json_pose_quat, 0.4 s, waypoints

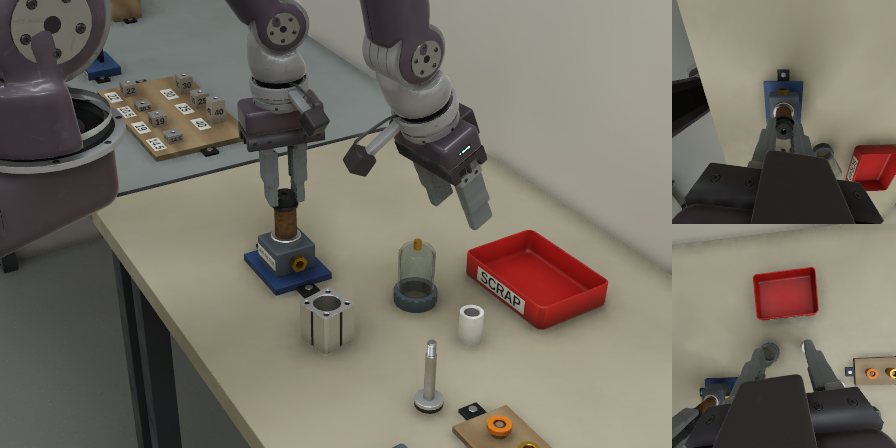R 509 -305 1010, 39 -10 -92, -25 -97 0, 56. L 461 -81 966, 1 -1 -100, 85 -52 2, 23. Base. Camera -362 -850 1587, 66 55 -51, 64 -77 0
{"right": {"position": [0.509, -0.305, 1.010], "rotation": [0.024, 0.971, -0.125, 0.202], "gripper": 0.056}, "left": {"position": [0.461, -0.081, 0.966], "rotation": [0.006, 0.873, 0.487, 0.004], "gripper": 0.023}, "base": [0.000, 0.000, 0.000]}

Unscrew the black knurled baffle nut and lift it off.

{"right": {"position": [0.508, -0.305, 1.010]}, "left": {"position": [0.460, -0.080, 0.967], "rotation": [0.008, 0.574, 0.819, 0.001], "gripper": 0.000}}
